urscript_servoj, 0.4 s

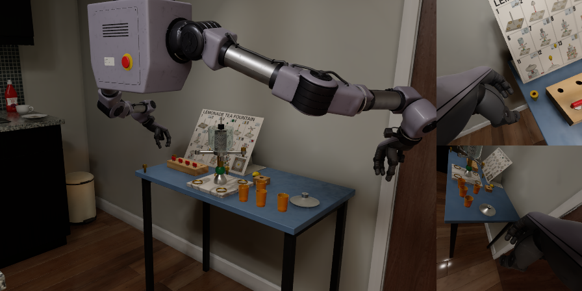R joints 7 68 64 105 -75 -72, 397 -644 218, -1 5 -100, 73 69 3, 34, tips 14 22 125, 23 70 125, 5 71 125, -11 40 66, -27 38 60. L joints 21 35 60 60 -55 -22, 545 512 88, 0 -26 -97, -100 0 0, 38, tips 15 -20 125, 23 -73 126, 5 -74 125, -11 -40 66, -27 -37 60. Torso joints 618. Base. Camera -743 -930 562, 75 62 -24, 64 -77 1
servoj([0.1177, 1.1881, 1.1222, 1.8283, -1.3147, -1.2625]) # right
rq_move(165) # right
set_thumb([0.014, 0.022, 0.125]) # right
set_index([0.023, 0.070, 0.125]) # right
set_middle([0.005, 0.071, 0.125]) # right
set_ring([-0.011, 0.040, 0.066]) # right
set_little([-0.027, 0.038, 0.060]) # right
servoj([0.3719, 0.6109, 1.0398, 1.0412, -0.9654, -0.3770]) # left
rq_move(154) # left
set_thumb([0.015, -0.020, 0.125]) # left
set_index([0.023, -0.073, 0.126]) # left
set_middle([0.005, -0.074, 0.125]) # left
set_ring([-0.011, -0.040, 0.066]) # left
set_little([-0.027, -0.037, 0.060]) # left
set_torso([0.618])
set_base([0.000, 0.000, 0.0000])

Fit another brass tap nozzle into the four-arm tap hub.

servoj([0.1192, 1.1873, 1.1221, 1.8270, -1.3153, -1.2621]) # right
set_thumb([0.015, 0.022, 0.125]) # right
set_index([0.022, 0.070, 0.125]) # right
set_ring([-0.012, 0.041, 0.065]) # right
set_little([-0.027, 0.038, 0.059]) # right
servoj([0.4301, 0.5426, 0.9519, 1.0052, -0.9514, -0.4489]) # left
set_index([0.023, -0.074, 0.126]) # left
